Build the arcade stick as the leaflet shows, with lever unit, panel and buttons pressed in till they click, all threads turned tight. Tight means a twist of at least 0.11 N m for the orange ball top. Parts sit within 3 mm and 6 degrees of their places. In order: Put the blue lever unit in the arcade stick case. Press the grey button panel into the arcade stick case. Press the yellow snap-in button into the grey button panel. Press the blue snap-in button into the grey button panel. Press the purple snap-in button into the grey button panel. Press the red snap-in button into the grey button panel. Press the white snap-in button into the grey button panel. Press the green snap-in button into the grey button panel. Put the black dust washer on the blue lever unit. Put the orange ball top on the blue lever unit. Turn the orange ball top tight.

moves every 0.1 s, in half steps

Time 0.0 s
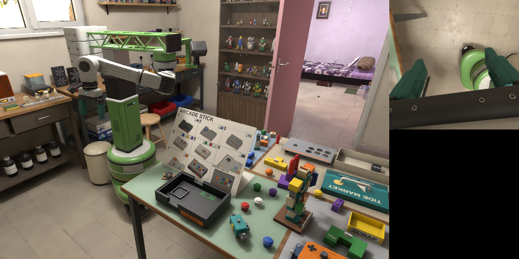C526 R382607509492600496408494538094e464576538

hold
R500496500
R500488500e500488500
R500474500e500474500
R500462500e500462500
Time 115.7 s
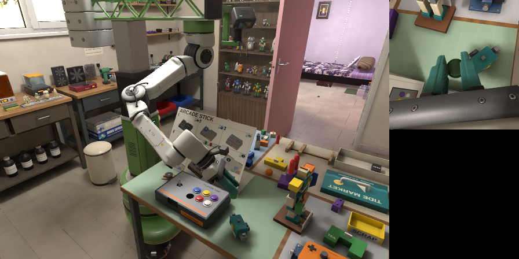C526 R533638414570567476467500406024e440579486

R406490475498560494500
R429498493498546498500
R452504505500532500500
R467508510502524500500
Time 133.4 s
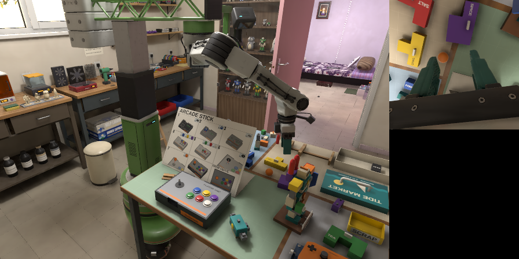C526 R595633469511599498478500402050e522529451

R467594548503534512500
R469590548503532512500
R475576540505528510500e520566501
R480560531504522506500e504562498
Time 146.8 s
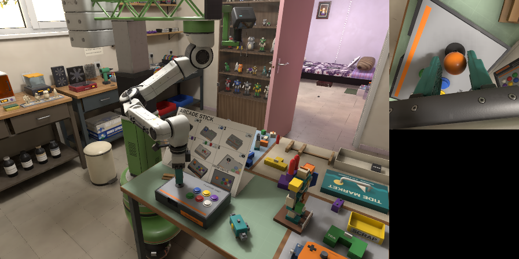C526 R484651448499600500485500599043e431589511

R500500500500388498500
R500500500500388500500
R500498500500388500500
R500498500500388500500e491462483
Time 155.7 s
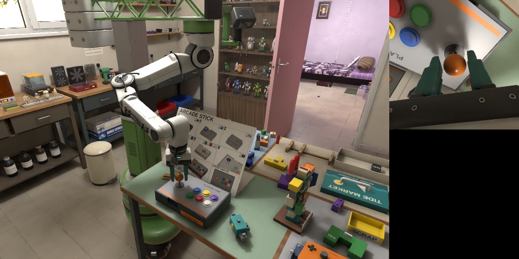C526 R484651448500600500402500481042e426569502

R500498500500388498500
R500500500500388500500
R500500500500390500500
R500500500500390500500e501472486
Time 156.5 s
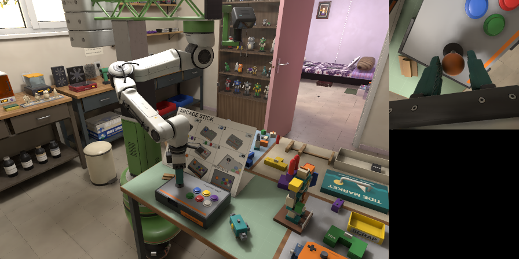C526 R484651448500600500523500403042e427557495

R500500500500388500500
R498498500500388500500e503478490
R500498500500388500500
R500500500500388500500
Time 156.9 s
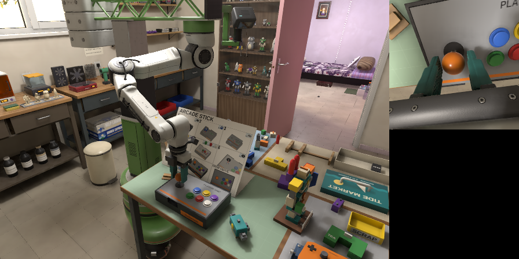C526 R484651448500600500586501449042e428552492

R500500500500388500500e505482490
R500500502500412500500
R500498500500456500500
hold
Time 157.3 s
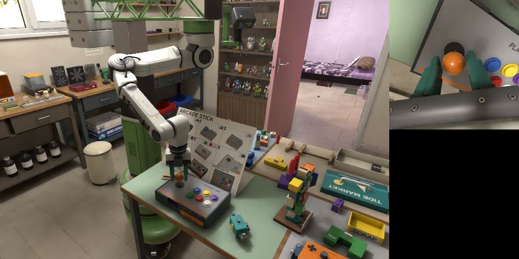C526 R484651448500600500600500506042e429549490

hold
R500500500500500500496
hold
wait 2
R500500500500500500496
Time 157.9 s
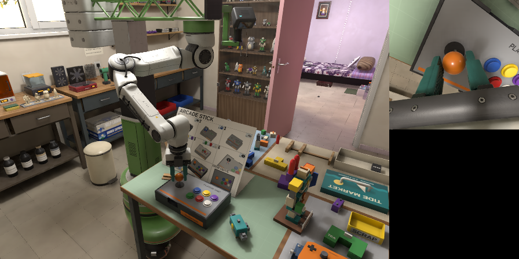C526 R484651448500600500600500507038e429549490

R500500500500500500496
R500500500500500500496
hold
R500500500500500500496
hold
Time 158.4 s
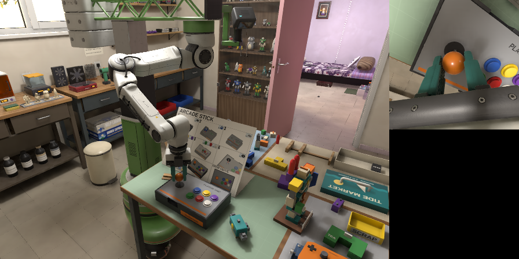C526 R484651448500600500600500507034e429549490

R500500500500524500505
R500500500500568500500
R500500502500600500500e491520515
R500500502500610500500
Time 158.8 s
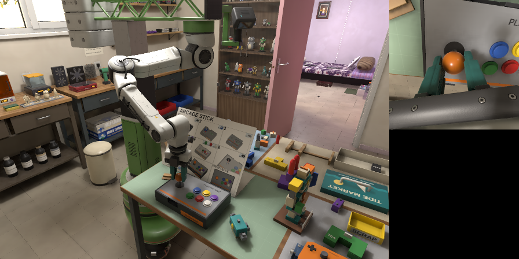C526 R484651448499600500590501457034e428551491

R502500500500610500500
R502500500500612498500
R502500500500612498500e493526517
R502500500500612500500
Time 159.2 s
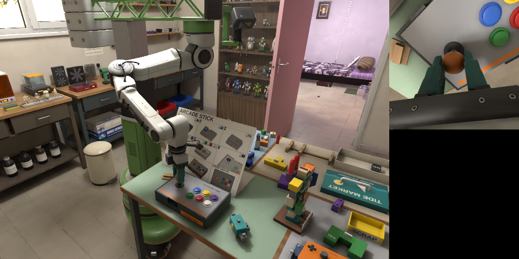C526 R484651448500600501532501405034e427555494

R504500500500612500500e495530516
R504500498500612500500
R504500498498612498500
R504500498498612498500e497532518
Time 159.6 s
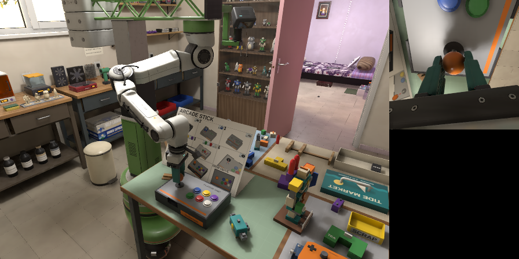C526 R484651448500600501454501411034e426561497

R504500496498612498500
R504500496498612500500
R504500496498612500500e501538518
R502500494498612500500
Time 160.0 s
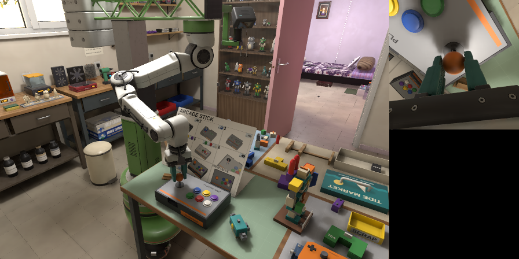C526 R484651449500600501404500472034e426568501

R502500494498612500500
R502500494498612500500e505540518
R502500494498612500500
R500500494498612502500
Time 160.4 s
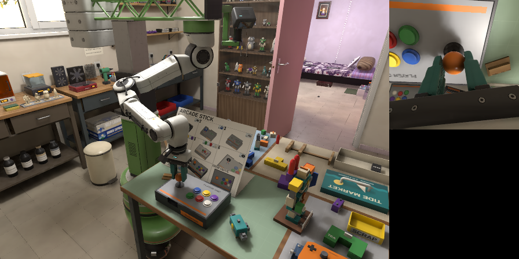C526 R484651449501600501413500550034e427576505

R500500494498612502500e511544519
R498500494498612502500
R498500494498612500500
R498500496500612500500
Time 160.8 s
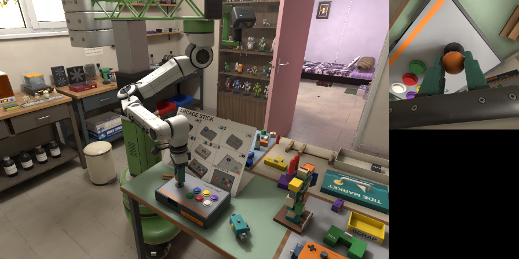C526 R485652448500600500476500597034e429585509

R498500496500612500500
R498500496500612502500e524554520
R498500498500612502500
R498500498500612500500
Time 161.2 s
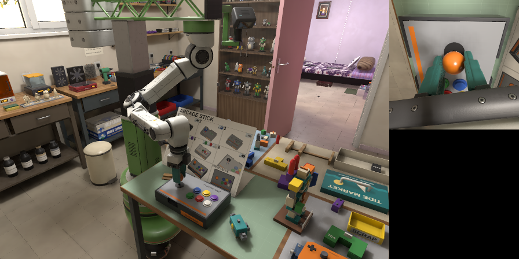C526 R484652448500600500553500585034e434595513

R498500498500588500500
R498500500500546500500
R498500500
hold
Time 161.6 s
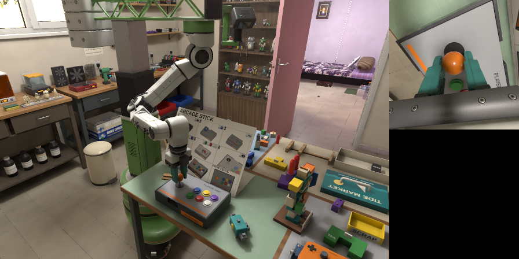C526 R484652448500600500576500565034e437600515

hold
R498500500500498500510
R498500500500498500509
hold
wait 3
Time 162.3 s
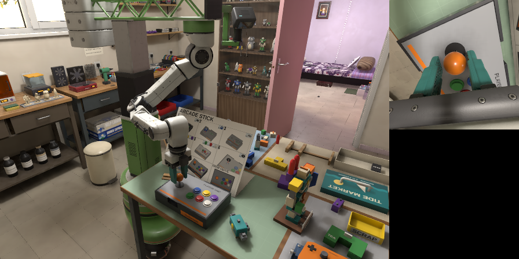C526 R484652448500600500576500565043e437600515

R500500500500476500500
R500500500500432500500
R500498500500400500500
R500498500500390500500
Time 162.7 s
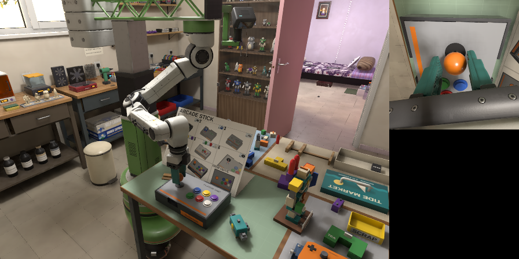C526 R484652448500600500535500594043e433594513

R500500500500388500500
R500500500500388500500
R502498500500388500500e483458483
R500498500500390498500
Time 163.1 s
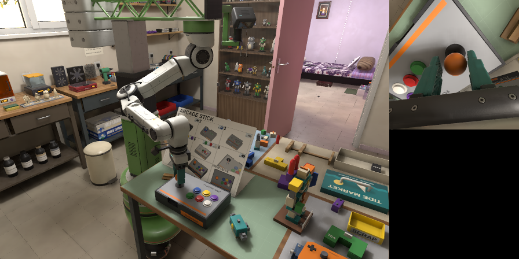C526 R484652448500600500456500590043e429584508

R500500502500388498500
R500500500500388500500
R502498500500388500500e493460480
R500498500500388500500
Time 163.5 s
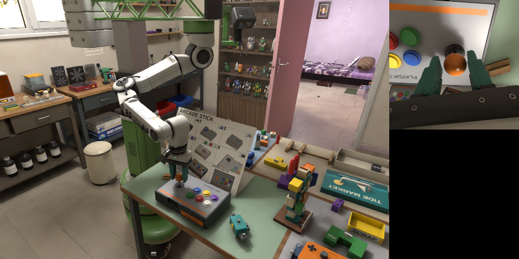C526 R484651448500600500405500531043e427575504

R500500500500388500500
R500500500500390500500
R498500500500390500500e497468486
R498498500500388500500
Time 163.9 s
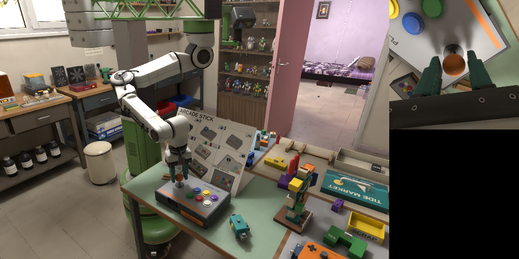C526 R484652448500600500412500453043e426567500

R500498500500388500500
R500498500502388500500e501472484
R500500500502388500500
R500500502500388498500
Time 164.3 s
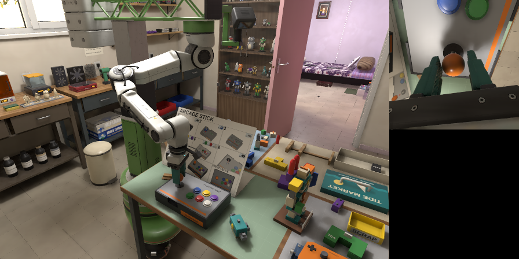C526 R484652448500600501473500404043e426561497

R500500500500388498500
R500500500500388500500e505476486
R500498500500388500500
R500498502500388500500
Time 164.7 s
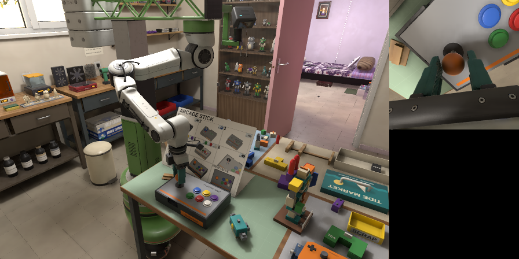C526 R484652448500600500551500414043e427555494

R500500500500390500500e505480488
R500500500500388500500
R498500500500388500500
R500498500500388500500e505482490
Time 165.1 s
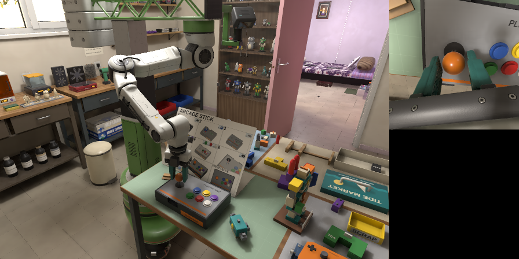C526 R484652448500600500597500477043e428550491

R500500500500412500500
R500500500500456500500
R500500500500488500500
hold
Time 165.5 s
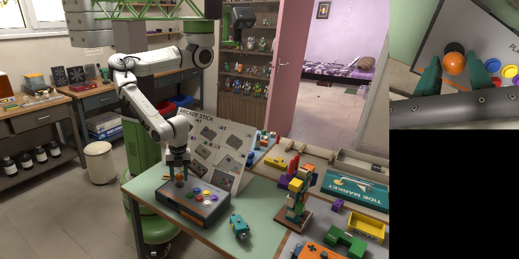C526 R484652448500600500600500507043e429549490

R500498500500500500496
hold
hold
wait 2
R500500500500500500496
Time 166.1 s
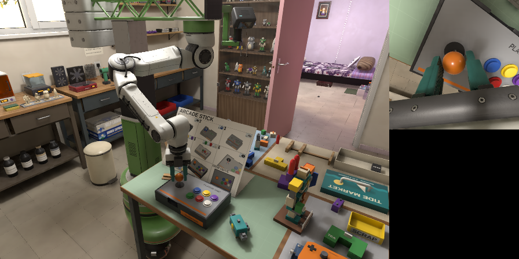C526 R484651448500600500600500507039e429549490

hold
R500500500500500500496
hold
R500500500500500500496
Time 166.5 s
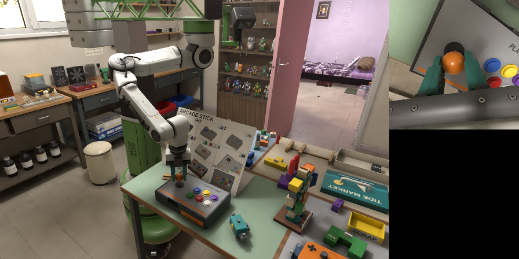C526 R484651448500600500600500507034e429549490

R500500500500524500500
R500500500500568500505
R500500500500600500500
R500500500500610500500e495526512
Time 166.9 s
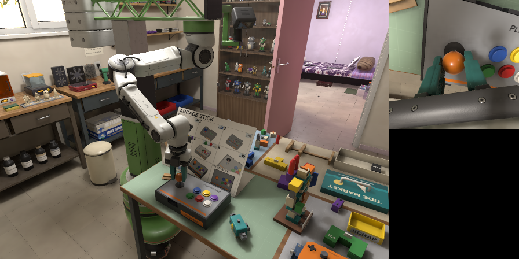C526 R484651448500600500594500466034e428550491

R500500500500612500500
R502500500500612500500
R502500500500612500500
R502500500500612500500e495528514
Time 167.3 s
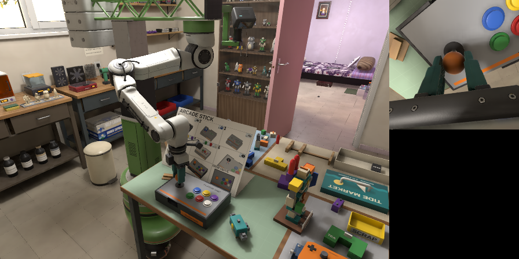C526 R484651448500600500541500409034e427555494

R502500500500612500500
R504500498500612498500
R504500498500612498500e497530516
R504500498500612498500
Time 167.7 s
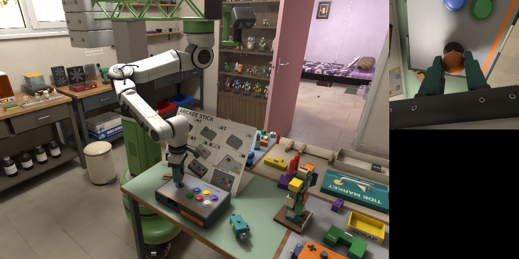C526 R484652448500600501463500407034e426560497

R504500496500612500500
R504500496498612500500e499538518
R504500496498612498500
R502500494498612498500
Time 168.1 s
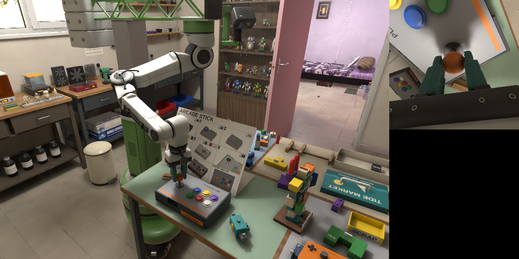C526 R484652449500600501407500463034e426567501

R502500494498612500500
R502500494498612500500e503540520
R502500494498612500500
R500500494498612500500
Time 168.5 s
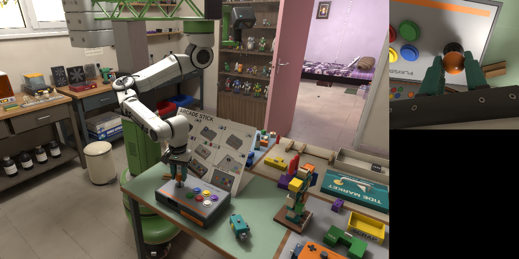C526 R484652448500600501409500541034e427575505

R500500494498612500500e510544521
R500500494498612502500
R498500496498612502500
R498500496498612500500
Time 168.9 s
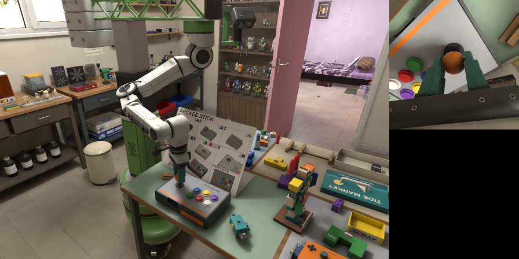C526 R484652448500600500467500594034e429584509

R498500496498612500500e520550523
R498500496500612500500
R498500498500612500500
R498500498498612500500
